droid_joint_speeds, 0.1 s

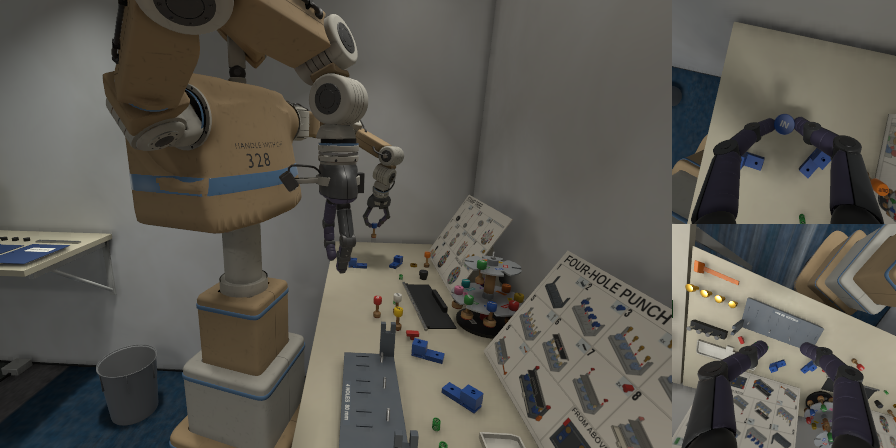R joints 125 35 -117 118 -72 22 45, 347 -253 1097, 0 0 -100, -57 82 0, 38, tips 0 -27 146, 0 27 147. L joints 90 77 -116 95 -82 -18 -38, 223 614 925, -20 35 -91, 87 50 0, 18, tips 0 18 145, 0 -17 146. Torso joints 598. Base. Camera 511 -755 1291, -30 92 -26, 95 32 1

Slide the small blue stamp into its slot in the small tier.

[0.00, 0.00, 0.00, 0.00, 0.00, 0.00, 0.00, 0.70, 0.000, 0.000, 0.000, 0.000, 0.000, 0.000, 0.00, 0.00, 0.00, 0.00, 0.00, 0.00, 0.00, 0.97, 0.000, 0.000, 0.000, 0.000, 0.000, 0.000, 0.000, 0.000, 0.000, 0.00]
